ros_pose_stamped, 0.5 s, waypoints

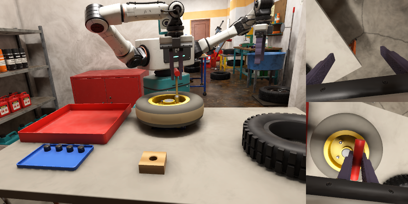R 352 -204 1047, 0 0 -100, 62 78 0, 21. L 470 250 1077, 0 0 -100, -34 94 0, 128. Base. Camera 973 -776 1197, -78 55 -29, 59 80 -6
right_pose: {position: {x: 0.3516, y: -0.2043, z: 1.0475}, orientation: {x: -0.330, y: -0.944, z: 0.001, w: 0.000}}
right_gripper: {position: 0.0208}
left_pose: {position: {x: 0.4698, y: 0.2496, z: 1.0775}, orientation: {x: -0.175, y: 0.985, z: 0.001, w: 0.001}}
left_gripper: {position: 0.1280}
base: {forward: 0.0000, left: 0.0000, turn_left: 0.000}

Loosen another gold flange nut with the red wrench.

right_pose: {position: {x: 0.3509, y: -0.2046, z: 1.0413}, orientation: {x: -0.649, y: -0.761, z: -0.001, w: 0.001}}
right_gripper: {position: 0.0000}
left_pose: {position: {x: 0.4697, y: 0.2495, z: 1.0777}, orientation: {x: -0.175, y: 0.985, z: 0.001, w: 0.001}}
base: {forward: 0.0000, left: -0.0001, turn_left: 0.000}
